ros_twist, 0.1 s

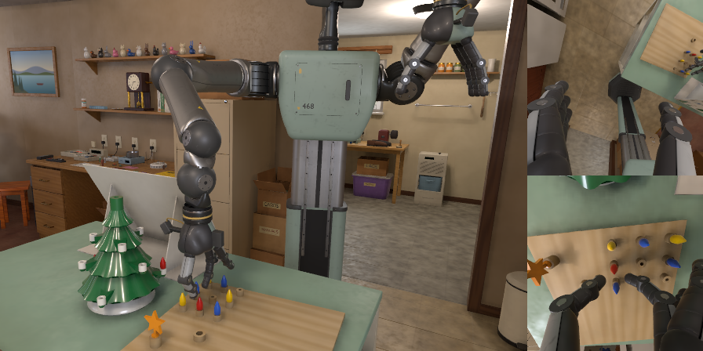R 597 -278 79, -3 1 -100, -95 31 3, 27, tips 0 -23 145, 23 102 129, 0 22 147, -23 98 133. L 511 196 501, 0 0 -100, 0 -100 0, 126, tips 0 76 145, 23 -74 147, 0 -74 147, -23 -74 147. Base. Camera 1304 -84 471, -98 -9 -20, -9 100 2

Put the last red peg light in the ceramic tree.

right_twist: {linear: {x: 0.004, y: -0.006, z: -0.050}, angular: {x: 0.00, y: 0.00, z: 0.00}}
right_gripper: {position: 0.023}
right_thumb: {thumb_x: 0.000, thumb_y: 0.029, thumb_z: 0.001}
right_index: {index_x: 0.000, index_y: 0.000, index_z: 0.000}
right_middle: {middle_x: 0.000, middle_y: -0.031, middle_z: 0.000}
right_ring: {ring_x: 0.000, ring_y: 0.000, ring_z: 0.000}
left_twist: {linear: {x: 0.000, y: 0.000, z: 0.000}, angular: {x: 0.00, y: 0.00, z: 0.00}}
left_gripper: {position: 0.126}
left_thumb: {thumb_x: 0.000, thumb_y: 0.000, thumb_z: 0.000}
left_index: {index_x: 0.000, index_y: 0.000, index_z: 0.000}
left_middle: {middle_x: 0.000, middle_y: 0.000, middle_z: 0.000}
left_ring: {ring_x: 0.000, ring_y: 0.000, ring_z: 0.000}
cmd_vel: {linear: {x: 0.000, y: 0.000}, angular: {z: 0.00}}
